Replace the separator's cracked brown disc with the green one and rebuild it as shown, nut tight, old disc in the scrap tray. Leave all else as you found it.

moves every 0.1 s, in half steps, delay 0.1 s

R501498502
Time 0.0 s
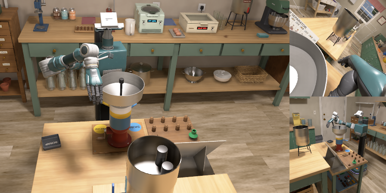C534 R456702541500600501534501406096t515488623i521606624m504606625r487607622l472604602e383695594

R501494502
R501482504e500486500
R503466505e500470500
R503452505e502458501
R501452502e502460499
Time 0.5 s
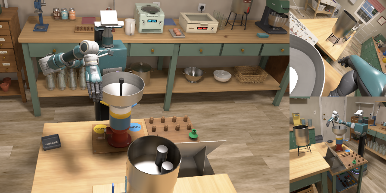C534 R456697541500600501534501406096t515488623i521606624m504606625r487607622l472604602e383692594

R501456502e500460500
R501460502e498462499
R501458504e498460499
R501456504e498460499
R501456502e498460499
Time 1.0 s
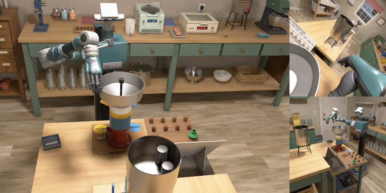C534 R456685541500600501534501406096t515488623i521606624m504606625r487607622l472604602e383680594

R501464502e496462499
R501480502e494476500
hold
hold
hold
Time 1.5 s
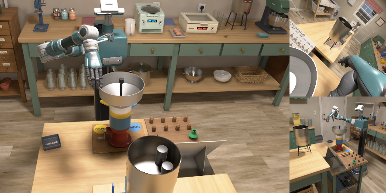C534 R456679541500600501534501406096t515488623i521606624m504606625r487607622l472604602e383672594

R503496505
hold
B501503499
B502513494
B504527488
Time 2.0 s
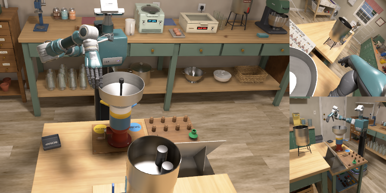C534 R456679541500600501533501406096t515488623i521606624m504606625r487607622l472604602e383672594

B507540483
B509551479
B511558475
B511561473
B511561474
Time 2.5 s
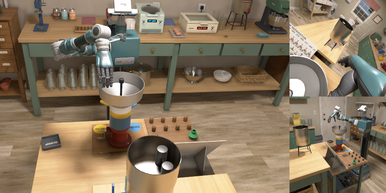C534 R470679545500600501526501404096t515488623i521606624m504606625r487607622l472604602e399672601

B510557476
B509550478
B508539482
B505527488
B502514494
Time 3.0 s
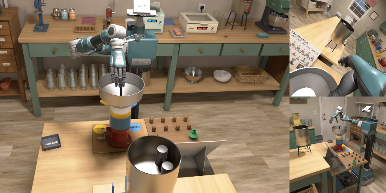C534 R485679547500600501518501402096t515488623i521606624m504606625r487607622l472604602e419673611

hold
hold
hold
hold
hold
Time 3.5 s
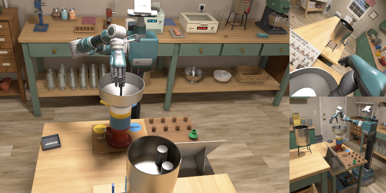C534 R484679547500600501518501402096t515488623i521606624m504606625r487607622l472604602e421673612

hold
hold
hold
hold
hold
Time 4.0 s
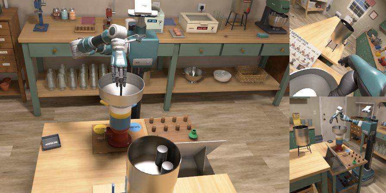C534 R485679547500600501518501402096t515488623i521606624m504606625r487607622l472604602e422672612

R499502506503504492500t500506501i500494501m500494500r500494500l500496502
R497504510508506483500t500511501i500489501m500488500r500488500l500491504
R493504511512510475500t500511501i500488501m500488500r500488500
R491504513515512471500t500512500i500488500m500488500r500488500
R493504515515514469500t500512500i500489500m500488500r500488500l501495503
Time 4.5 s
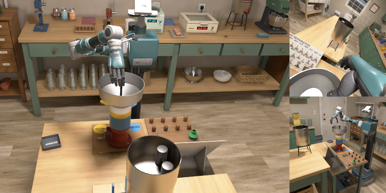C534 R484680549514599507512505401080t515499624i521594626m504595625r488595622l472596606e419675612

R492502517515514467500t500512500i500489500m500488500r500488500l501491503
R494500518515512467500t500513500i500489500m500488500r500488500l501486503
R494500518517512467500t500511500i500488500m500488500r500488500l500484501
R494496518517514469500t500510500i500488500m500488500r500488500l500488500
R494494518517514469500t500509500i500494500m500495500r500495500l500490500
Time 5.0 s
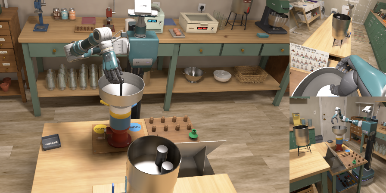C534 R483680553544588518504518402044t515517624i521576626m504576625r488576622l473579609e412681616

R494494520517512469500t500502500i500495500m500495500r500496500l500495500
R494494520519512470500t500503500i500498500r500498500
R496490520519512470500i500497500m500498500
R496488520519512470500t501510498i500494499m500497499
R494488522519510470500t500502500i500499500m500499500
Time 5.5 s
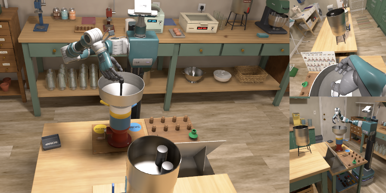C534 R482678558569568524499534406031t515523624i521569626m504570625r488570622l473572609e406686620

R494486522519510470500i500502500m499500500
R494486522519510470500m500501500
R494484522521510470500i500502500m500501500
R494484522521510470500t500499500
R494482522521510470500
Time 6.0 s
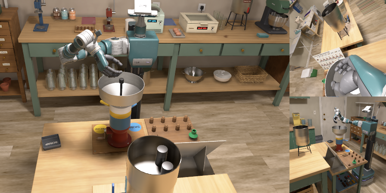C534 R481673563587541526502551414029t515525624i521569625m504569625r488570622l473572609e400691626

R494480522521508470500
R494480522521508470500
R494480522521508470500e477506534
R494480524521506470500
R492478523521506470500
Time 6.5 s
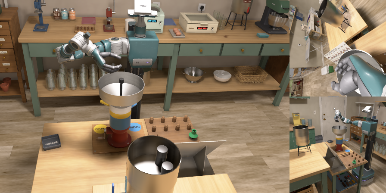C534 R479667568597509524512565425030t515524624i521569625m504569625r488570622l473572609e395694633

R492478523523506470500
R492476521523506470500
R494476522523504470500
R494478522523504470500
R494478524523504470500
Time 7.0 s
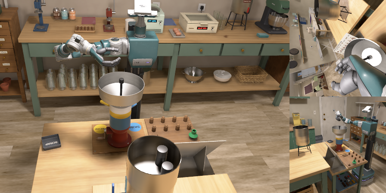C534 R477659573596477517528574439030t515524624i521569625m504569625r488570622l473572609e390696642

R494476524523502470500
R494476522523502470500
R494478520523502470500
R494478520523502470500
R496478520523502470500
